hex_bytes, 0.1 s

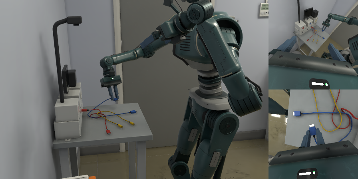R -122 502 1491, 21 91 -36, -85 -1 -52, 20. L 74 129 984, -57 50 65, 74 -3 67, 110. Base. Camera 576, -1 29 96, 100 2 0

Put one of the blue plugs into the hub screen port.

7E78347F37917FD8D7FFF800800800800800800000800800800
